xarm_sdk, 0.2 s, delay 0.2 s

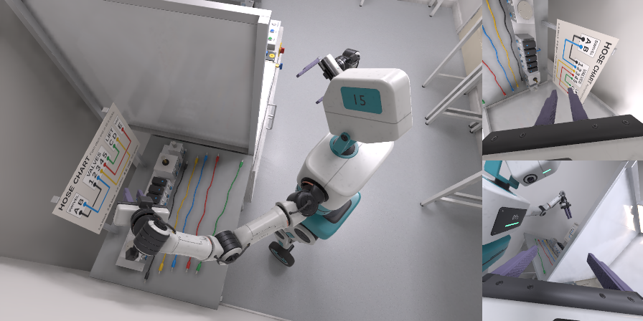R 341 -172 353, 11 99 -7, 92 -8 39, 128. L 432 628 459, 78 -11 -61, 54 62 57, 28. Base. Camera 8 609 1243, 30 -33 -89, -72 -69 1
right.set_servo_cartesian([340.8, -171.5, 353.3, 100.1, -66.6, 164.1])
right.set_gripper_position(850)
left.set_servo_cartesian([432.4, 628.3, 459.5, 137.0, 33.2, 112.3])
left.set_gripper_position(184)
base.move(0.0, 0.0, 0.0)

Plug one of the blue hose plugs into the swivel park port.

right.set_servo_cartesian([340.7, -171.4, 353.4, 100.1, -66.6, 164.1])
left.set_servo_cartesian([413.2, 651.8, 390.7, 144.2, 17.7, 120.4])
